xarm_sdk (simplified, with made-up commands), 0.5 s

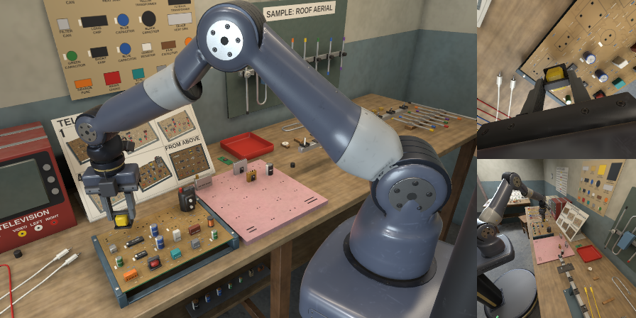R 591 238 97, 0 0 -100, -72 -69 0, 39. Base. Camera -31 540 564, 57 -67 -47, -78 -63 -4
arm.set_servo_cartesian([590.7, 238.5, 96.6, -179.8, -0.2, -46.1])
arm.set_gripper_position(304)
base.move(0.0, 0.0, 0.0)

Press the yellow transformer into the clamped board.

arm.set_servo_cartesian([584.7, 173.8, 99.9, -179.9, -0.1, -25.9])
arm.set_gripper_position(230)
base.move(0.0, -0.1, 0.0)
